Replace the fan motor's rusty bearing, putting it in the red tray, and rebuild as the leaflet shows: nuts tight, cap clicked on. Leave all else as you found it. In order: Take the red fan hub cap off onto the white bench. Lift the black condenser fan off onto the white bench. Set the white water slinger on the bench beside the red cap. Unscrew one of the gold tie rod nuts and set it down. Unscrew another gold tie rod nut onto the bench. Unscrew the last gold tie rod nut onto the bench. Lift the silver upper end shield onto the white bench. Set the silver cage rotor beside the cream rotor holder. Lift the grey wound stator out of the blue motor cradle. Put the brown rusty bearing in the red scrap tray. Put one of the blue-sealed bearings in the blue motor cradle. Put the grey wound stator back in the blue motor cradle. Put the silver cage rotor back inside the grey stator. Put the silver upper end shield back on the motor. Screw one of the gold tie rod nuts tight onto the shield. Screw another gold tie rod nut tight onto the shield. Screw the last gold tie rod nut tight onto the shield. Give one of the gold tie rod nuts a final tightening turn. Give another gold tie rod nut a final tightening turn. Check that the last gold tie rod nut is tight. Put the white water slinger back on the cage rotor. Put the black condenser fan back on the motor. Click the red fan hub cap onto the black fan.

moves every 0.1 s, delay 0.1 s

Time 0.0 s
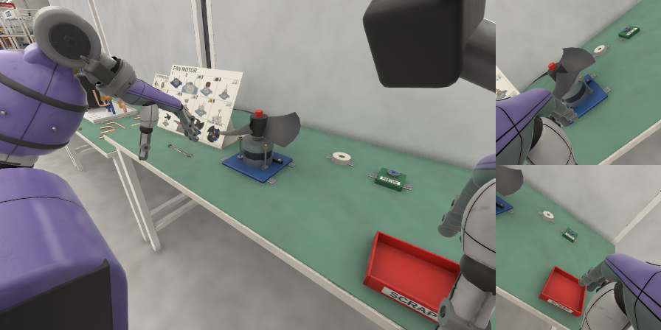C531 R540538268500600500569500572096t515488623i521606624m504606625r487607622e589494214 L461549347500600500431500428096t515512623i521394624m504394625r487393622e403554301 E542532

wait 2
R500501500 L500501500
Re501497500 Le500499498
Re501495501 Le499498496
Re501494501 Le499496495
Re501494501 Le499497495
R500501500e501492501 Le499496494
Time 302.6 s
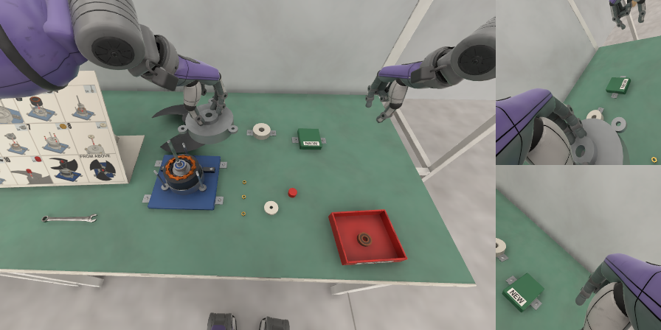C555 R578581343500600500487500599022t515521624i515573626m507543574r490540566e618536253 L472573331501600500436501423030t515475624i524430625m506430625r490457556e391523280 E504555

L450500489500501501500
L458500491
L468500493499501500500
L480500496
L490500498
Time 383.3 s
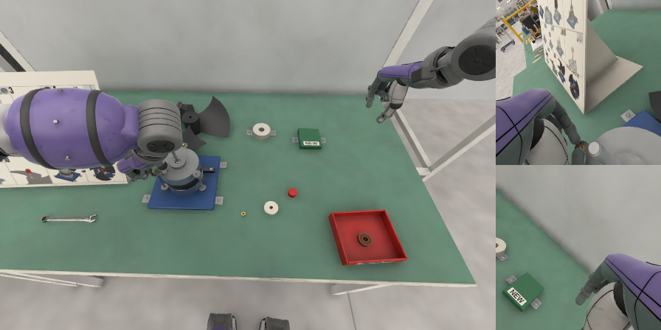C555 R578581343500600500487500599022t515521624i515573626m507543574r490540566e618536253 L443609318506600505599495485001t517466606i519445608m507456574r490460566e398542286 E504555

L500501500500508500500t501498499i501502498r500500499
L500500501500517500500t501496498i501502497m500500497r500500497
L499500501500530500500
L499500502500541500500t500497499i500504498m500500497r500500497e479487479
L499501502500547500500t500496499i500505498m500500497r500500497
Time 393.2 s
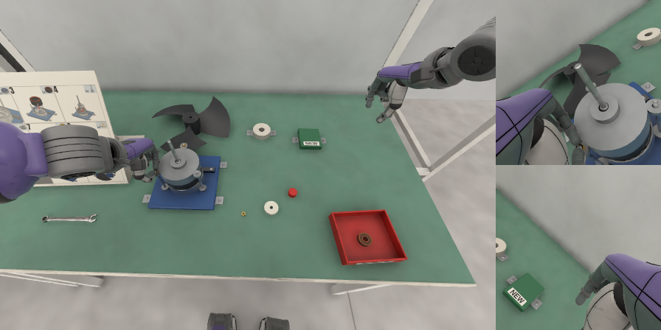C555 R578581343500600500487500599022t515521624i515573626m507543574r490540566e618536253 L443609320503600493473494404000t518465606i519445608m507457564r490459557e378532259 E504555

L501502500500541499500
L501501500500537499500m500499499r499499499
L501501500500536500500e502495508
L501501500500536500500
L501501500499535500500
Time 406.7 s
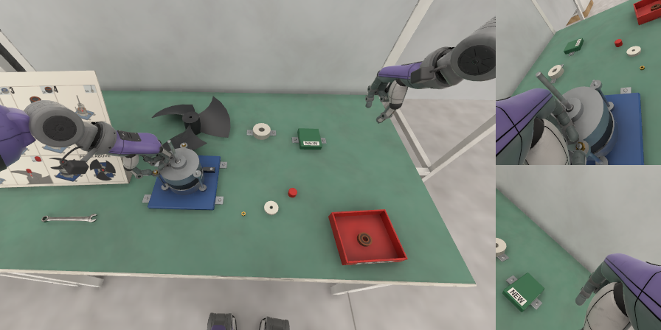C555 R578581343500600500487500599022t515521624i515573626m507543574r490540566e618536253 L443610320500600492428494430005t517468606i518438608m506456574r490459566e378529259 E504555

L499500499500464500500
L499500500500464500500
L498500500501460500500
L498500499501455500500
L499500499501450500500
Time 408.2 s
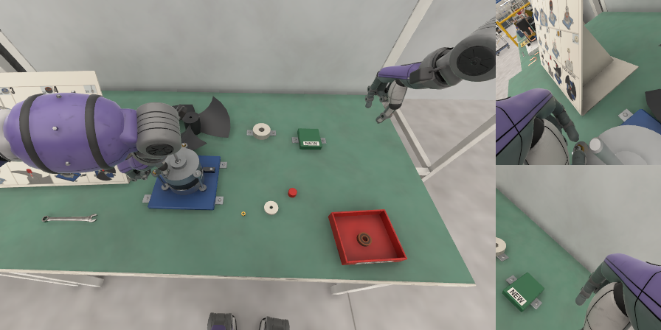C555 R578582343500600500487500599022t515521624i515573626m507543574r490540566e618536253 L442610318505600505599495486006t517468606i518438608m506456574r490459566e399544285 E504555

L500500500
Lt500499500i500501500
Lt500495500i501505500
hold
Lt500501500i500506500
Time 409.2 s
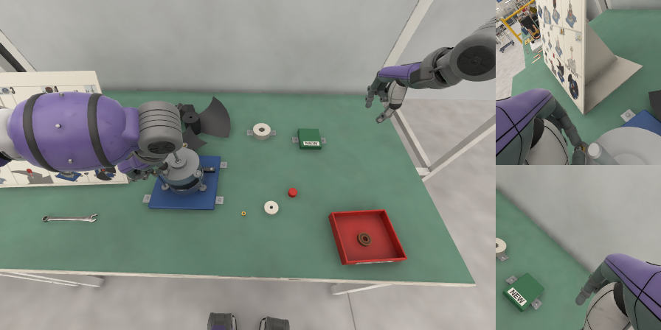C555 R578581343500600500487500599022t515521624i515573626m507543574r490540566e618536253 L443610319506600504599495485001t517467606i519446608m506456574r490459566e398544285 E504555

L499500501500526500500t500496499e487490491
L499500502500538500500i501505498m500500497r500500497
L499500502500545500500t500496498m500500497r500500497
L499501502500548500500t501495497i501506497m500500497
L499501502500549500500t501494497i501507497m500500497r500500497e474485464
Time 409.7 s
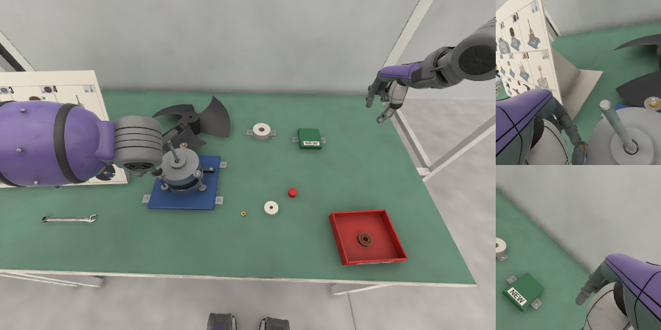C555 R578581343500600500487500599022t515521624i515573626m507543574r490540566e618536253 L442609319507600499566495425000t518466606i519445608m506456569r490459561e388538275 E504555

L500501502500549500500
L500501502500549499500m500500497r500499497
L501501502500548499500
L501502501500547500500m500500497r500499498
L501502500500545500500
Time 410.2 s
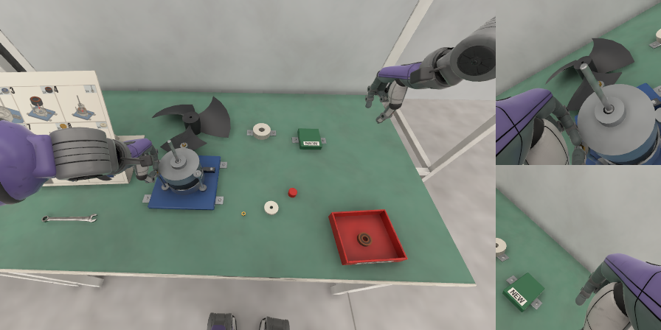C555 R578581343500600500487500599022t515521624i515573626m507543574r490540566e618536253 L443609320504600494494495400000t518466606i520446608m506456565r490458557e379532259 E504555

L501502500499542499500
L501502500499539499500m500499499r500499499
L501502500500536499500e502494507
L500502500500536500500
L500502500500536500500
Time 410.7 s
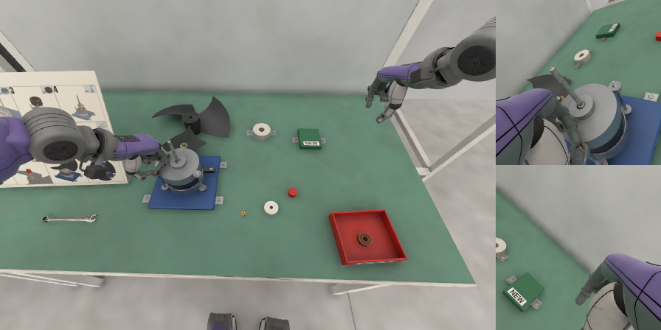C555 R578581343500600500487500599022t515521624i515573626m507543574r490540566e618536253 L443610320500600493429495429000t518466606i520445608m506455563r490457556e379529260 E504555

L500502499500537500500
L501502499499541500500
L501502499499545500500
L501502499499547500500e517504531
L501502498499549500500
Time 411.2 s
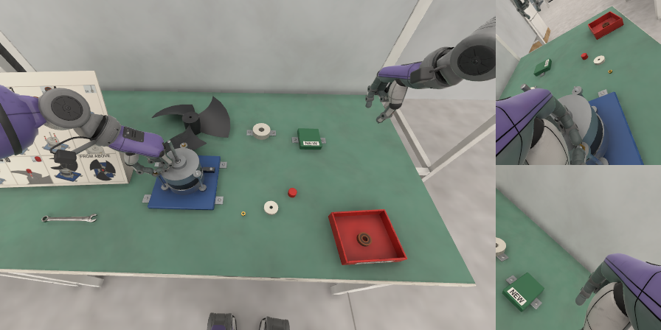C555 R578581343500600500487500599022t515521624i515573626m507543574r490540566e617536253 L444610320495600495400495495000t518465606i520445608m506455563r490457555e384531271 E504555

L500502498499548500500
L500502498499548500500e524503532
L500502498499548500500
L499502498499548501500
L499502498499548501500e525501525
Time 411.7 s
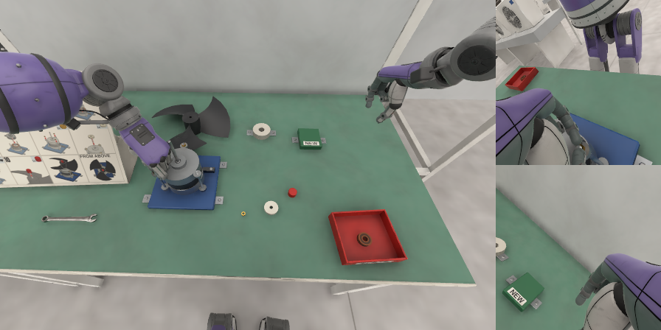C555 R578581343500600500487500599022t515521624i515573626m507543574r490540566e617536253 L444609319493600502439495579000t518465606i520445608m506455563r490457555e396533286 E504555

L499502498499548501500
L498502498499549501500
L498502498500549501500e518497515
L498502499500548501500
L498502499500546501500
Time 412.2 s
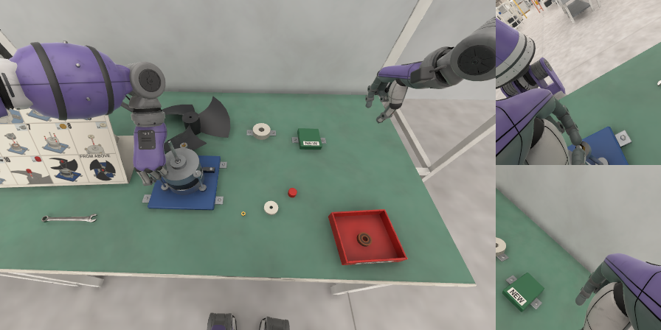C555 R578581343500600500487500599022t515521624i515573626m507543574r490540566e617536253 L444610318497600507521494598000t518465606i520445608m506455563r490457555e406531295 E504555

L498501500499540501500e509495507
L498501500499530501500
L498501500500518501500
hold
hold
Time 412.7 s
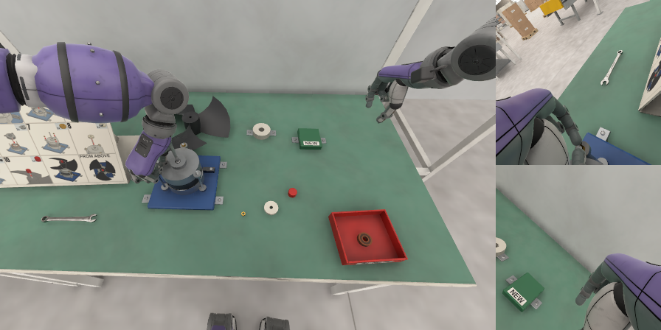C555 R578581343500600500487500599022t515521624i515573626m507543574r490540566e618536253 L443609318499600508562494578000t518466606i520445608m506455563r490457555e408529296 E504555

L500500500500500500500
hold
hold
hold
Lt501495497i500505497
Lt501498499i500502499
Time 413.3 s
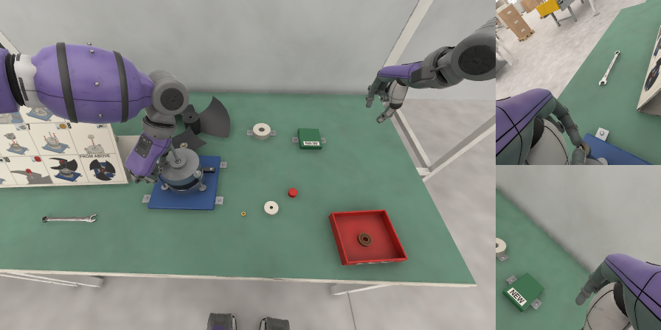C555 R578581343500600500487500599022t515521624i515573626m507543574r490540566e618536253 L444609318499600508562494578000t518466606i520446608m506455563r490457555e408529296 E504555

Lt500501500i500499500
hold
Lt500502500i500498500
Lt500503500i500497500
Lt500502500i500495500m500501503r500501503
Lt500499500i499496500m500500506r500502506
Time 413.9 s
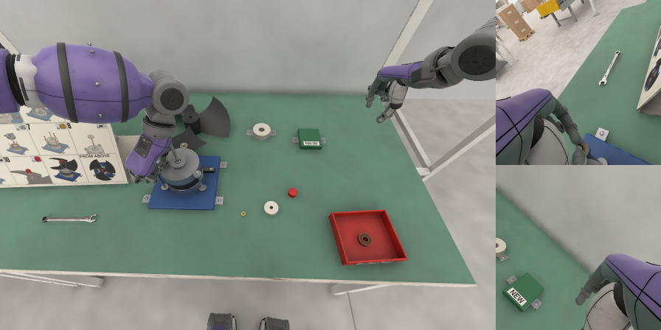C555 R578581343500600500487500599022t515521624i515573626m507543574r490540566e618536253 L444609318499600508562494578005t518469606i520442608m506456564r490457556e408529296 E504555

Lm500500506r500503506
Lt500498500m500500506r500501506
Lm500501505r500500504
Lr500500503
Lm500500502r500500502
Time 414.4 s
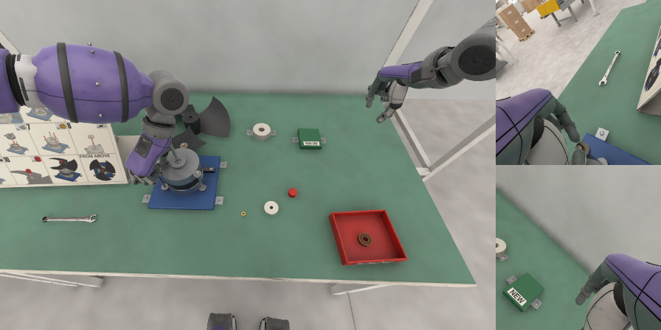C555 R578581343500600500487500599022t515521624i515573626m507543574r490540566e618536253 L444609318499600508562494578004t518467606i519439608m506457573r490460564e408529296 E504555

Lt500502500i499498499
L500494500t500505500i499496499m500500501
L500486500499499500500t500504500
L502479497499495500500
L505476492500490500500
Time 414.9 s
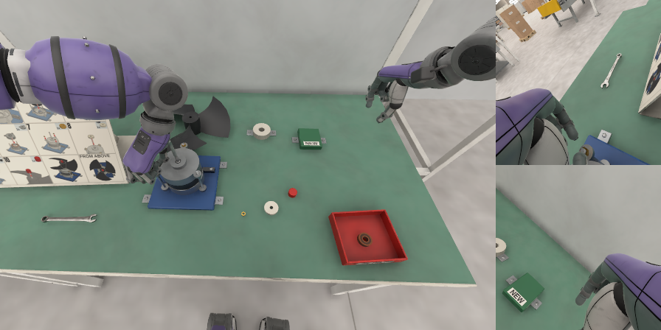C555 R578581343500600500487500599022t515521624i515573626m507543574r490540566e618536253 L444604317499600507560495580010t518471606i518435607m506457574r490460566e407527295 E504555

L511483483500481500500
L516494474500472500500e492499494
L519500471500467499500e491502493
L520500471500465499500e488503490
L520500476499464499500e487504489
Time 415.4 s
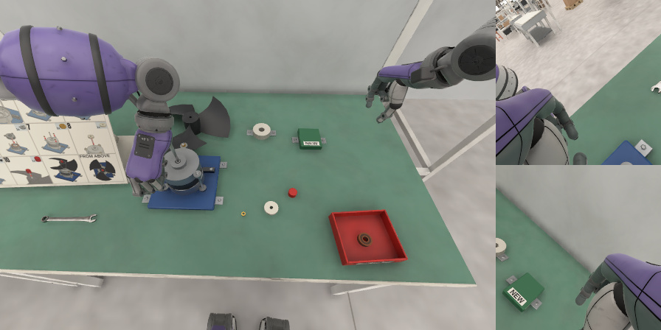C555 R578581343500600500487500599022t515521624i515573626m507543574r490540566e618536253 L453600304496600507509494599010t518471606i518435607m506457574r490460566e402527292 E504555

L521501480499462499500e487504488
L522501487500461499500e487504488
L523500493500461498500e488502488
L524501498500459498500e488502489
L523500502501460499500
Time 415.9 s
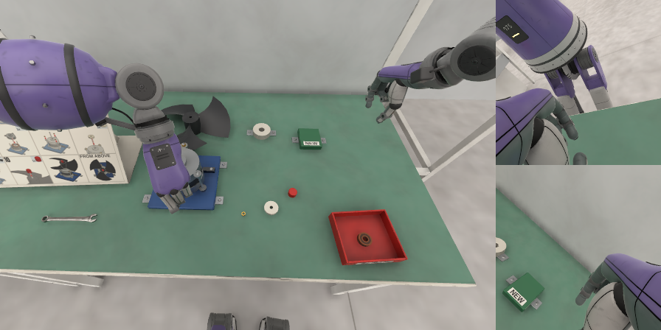C555 R578581343500600500487500599022t515521624i515573626m507543574r490540566e618536253 L464600299493600503442494582010t518471606i518435607m506457574r490460566e396528286 E504555

L523501504501459499500
L524500506501459499500
L523501505501460499500e494497492
L523500505501460499500e496495495
L523500506501461499500
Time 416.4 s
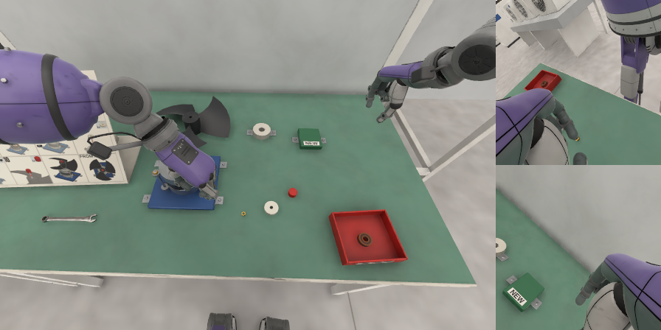C555 R578581343500600500487500599022t515521624i515573626m507543574r490540566e618536253 L475600301492600500405493529010t518471606i518435607m506457574r490460566e393527283 E504555

L522501505501462499500
L522499505502462500500e502508502
L523500504502462500500e505521503
L523501505501461500500e510526508
L523502506502460500500
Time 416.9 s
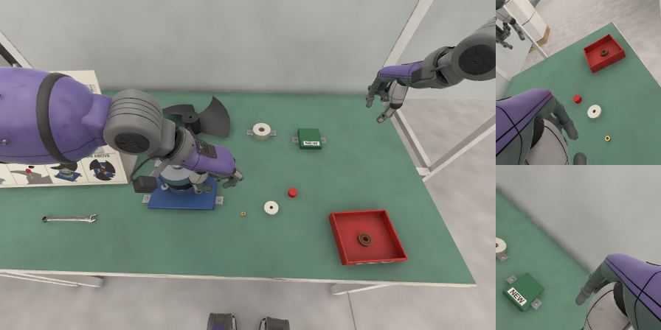C555 R578581343500600500487500599022t515521624i515573626m507543574r490540566e618536253 L487600303493600495408492462010t518471606i518435607m506457574r490460566e395533285 E504555

L522511506502462500500
L521522506502466499500
L515532504501476500500
L507536502501487500500e516527503
L503533500e509519499
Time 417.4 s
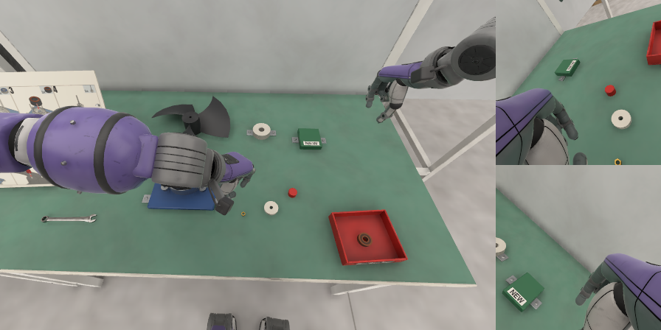C555 R578581343500600500487500599022t515521624i515573626m507543574r490540566e618536253 L495614304496600494439492421010t518471606i518435607m506457574r490460566e407548291 E504555

L501523500501499500500
L500513500
L500505500
hold
hold
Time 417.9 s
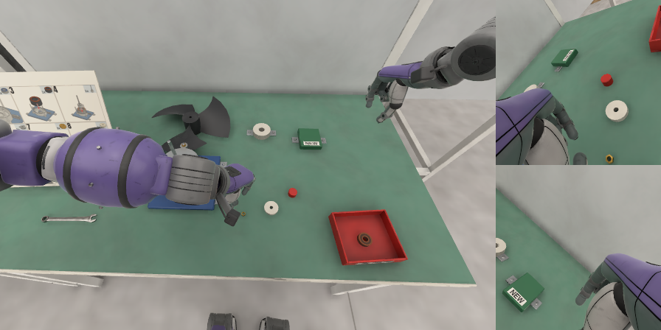C555 R578581343500600500487500599022t515521624i515573626m507543574r490540566e618536253 L496619304496600494439493421010t518471606i518435607m506457574r490460566e408552290 E504555

L501506498
L503512495
L504517493
L504520492500501500500
L504521493
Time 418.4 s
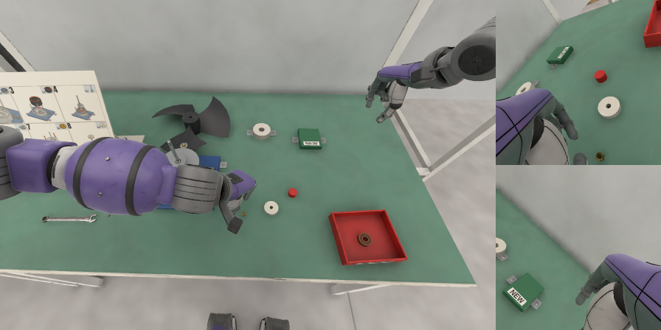C555 R578581343500600500487500599022t515521624i515573626m507543574r490540566e618536253 L497625302496600494438493422010t518471606i518435607m506457574r490460566e410557289 E504555

L503520494
L502515497
L500510499
L500506500e501500501
L500504500
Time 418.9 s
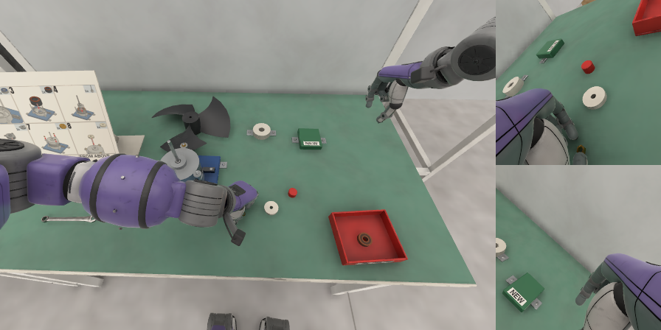C555 R578581343500600500487500599022t515521624i515573626m507543574r490540566e618536253 L498632300496600494438493422010t518471606i518435607m506457574r490460566e411561288 E504555

L500502501
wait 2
Lt500495500i500504501
hold
Li501505500
Lt500498500i501505500
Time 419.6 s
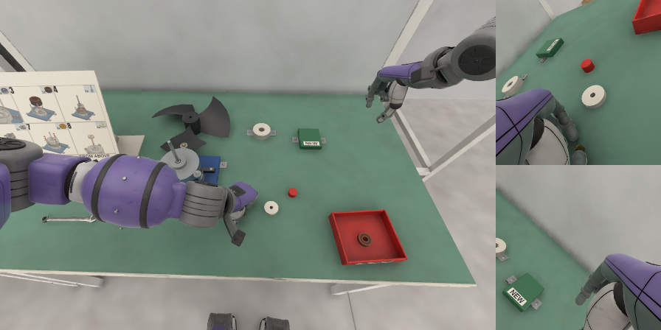C555 R578581343500600500487500599022t515521624i515573626m507543574r490540566e618536253 L498632300496600494438493422003t518466606i518439608m506457574r490460566e411560288 E504555

Li501505500
Lt500498500i500505500
Lt500498500i500505500
Lt500501499i500501499
Lt500500498i500502498m500500498r500500498
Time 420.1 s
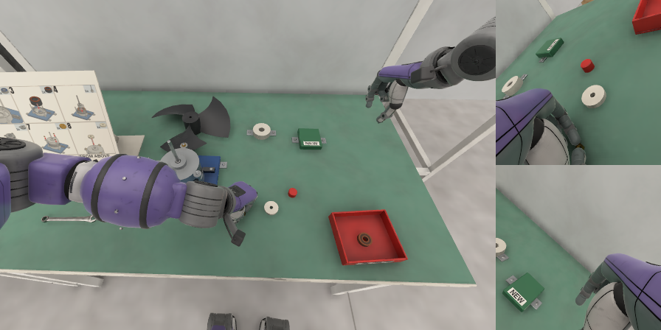C555 R578581343500600500487500599022t515521624i515573626m507543574r490540566e618536253 L498632300496600494438493422000t517465607i519444609m506457574r490460566e411560288 E504555

Lm500500497r500500497
Lt500497499m500500497r500500497
L500501500i500502500m500500497r500500497
Lt500498500m500500497r500499498
hold
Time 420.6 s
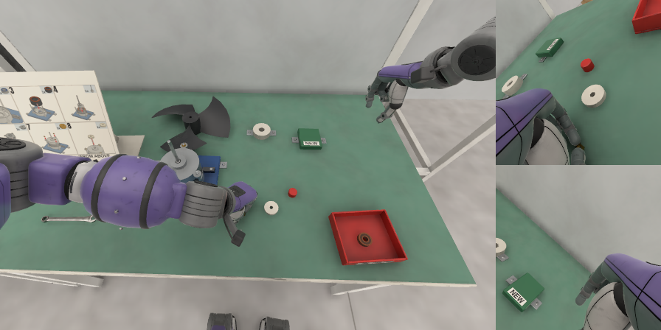C555 R578581343500600500487500599022t515521624i515573626m507543574r490540566e618536253 L498632300496600494438493422000t517465606i519445608m506457570r490460562e412560288 E504555

hold
L500497500
L500494500
L500492500t501497499i501503498r500500499
L500490500
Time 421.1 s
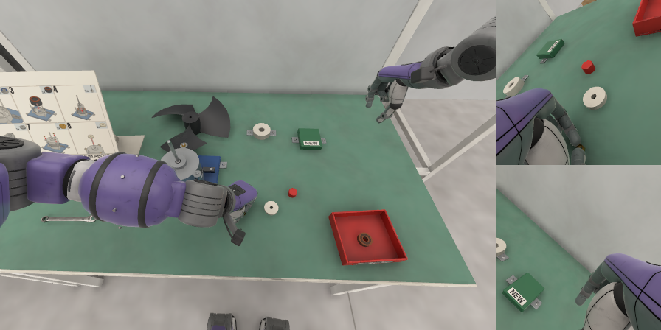C555 R578581343500600500487500599022t515521624i515573626m507543574r490540566e618536253 L498630300496600494438493422000t517465606i519445608m506457568r490459561e411560288 E504555

L500484500
L500478500t500497499
L500467500
L500458500e497477509
L498451502500496500500e497474510
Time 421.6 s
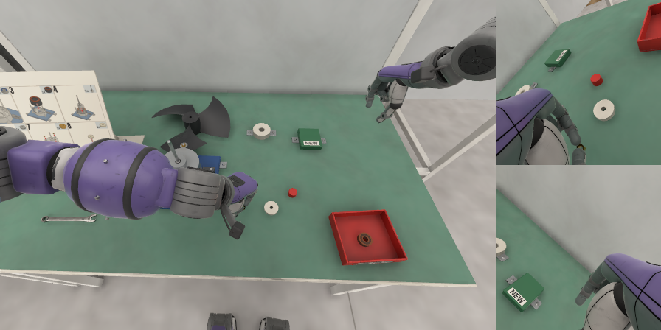C555 R578581343500600500487500599022t515521624i515573626m507543574r490540566e618536253 L498614300496600495438493422000t518466607i519445608m506457568r490459560e409553291 E504555

L495452503500490500500e498476508
L489463506500479500500e500487505
L484478509499469500500e503497503
L480491510499463499500e505506502
L480498511500462499500e507509502
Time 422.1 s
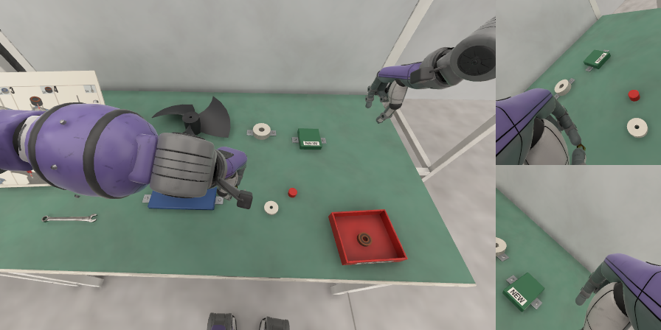C555 R578581343500600500487500599022t515521624i515573626m507543574r490540566e618536253 L490600304501600493481493402000t518466607i519445608m506457568r490459560e409547293 E504555

L479501511500461499500e509512502
L479500513501459500500e511512502
L479501511501460500500e512508504
L479501511501460500500e511494509
L479502511501460500500e511482514
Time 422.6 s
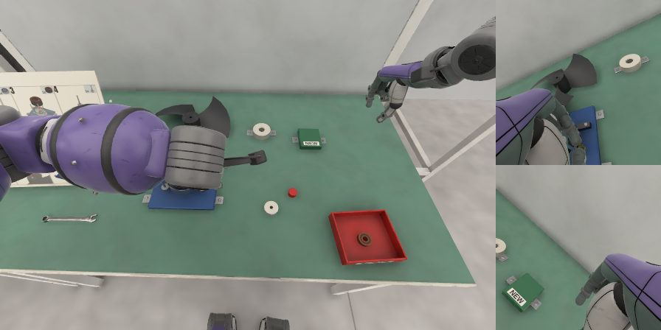C555 R578581343500600500487500599022t515521624i515573626m507543574r490540566e618536253 L481600310506600496544494410000t518466607i519445608m506457568r490459560e414550295 E504555

L480500512501460500500e511475515
L480501511501460500500e510473513
L480501511501462500500e508473511
L483505509501467500500e507477508
L488510507500476501500e507486506
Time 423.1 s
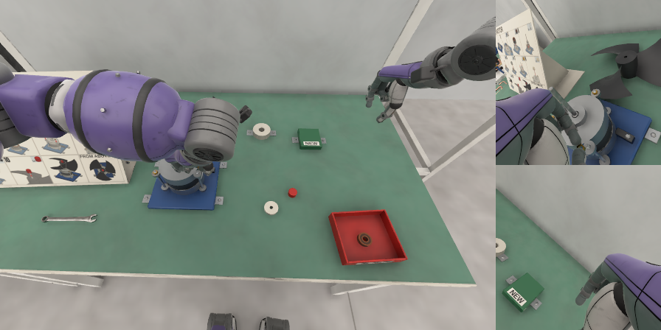C555 R578581343500600500487500599022t515521624i515573626m507543574r490540566e618536253 L471601316507600503590494458000t518466607i519445608m506457568r490459560e418537300 E504555

L493512504500486501500e505495503
L497513501e502503501
L500509499e501504500
L500504500
hold
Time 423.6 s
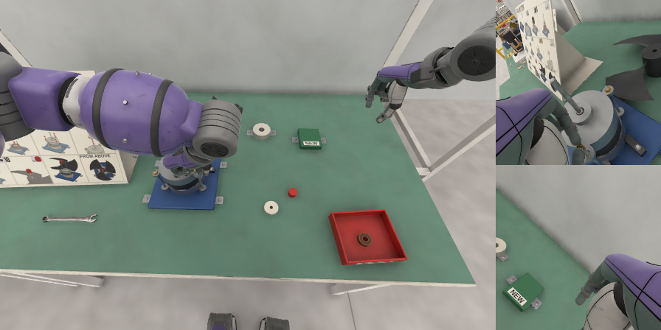C555 R578581343500600500487500599022t515521624i515573626m507543574r490540566e618536253 L469606317506600504595495469000t518466607i519445608m506457568r490459560e420537301 E504555

hold
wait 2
L500501500
L500502500
L500502500
L500502500
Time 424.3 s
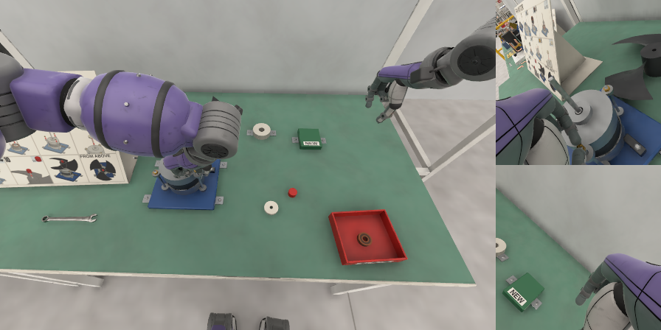C555 R578581343500600500487500599022t515521624i515573626m507543574r490540566e618536253 L469607317506600504595495469000t518466607i519445608m506457568r490459560e420538301 E504555

hold
L500501500
L500501500
L500502500i500502500
hold
L500501500
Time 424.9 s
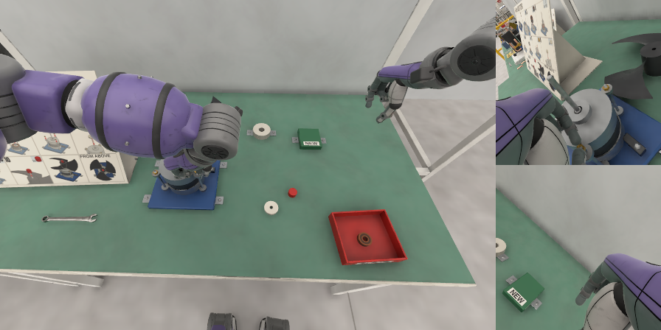C555 R578581343500600500487500599022t515521624i515573626m507543574r490540566e618536253 L469607317506600504595495469000t518465607i519445608m506457568r490459560e420538301 E504555

L500501500
L500502500
hold
L500501500
L500501500
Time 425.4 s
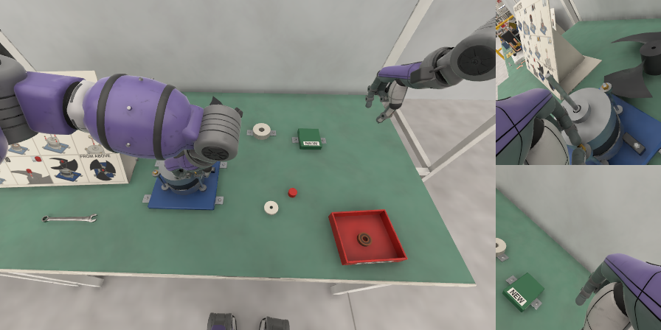C555 R578581343500600500487500599022t515521624i515573626m507543574r490540566e618536253 L469608317506600504595495469000t518465607i519445609m506457568r490459560e420538301 E504555

L500502500
hold
L500500500
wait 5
L499500500t500496498i500503497
L499500500500501500500t501496498i501504497m500499498r500500499
L499500500500508500500r500499498
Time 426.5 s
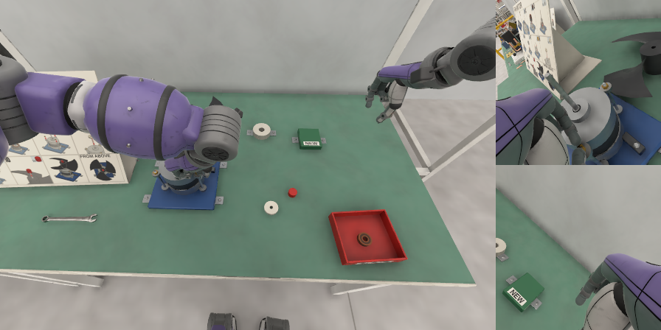C555 R578581343500600500487500599022t515521624i515573626m507543574r490540566e618536253 L469608317506600503594495467000t518465607i519445608m506456567r490459560e420539301 E504555

L499500501500517500500m500499498
L499500502500530499500i500503499m500500499
L499500503500541499500t500497499e477484490
L499500503500547500500t500496498i500503498
L500500502500548500500t500495498
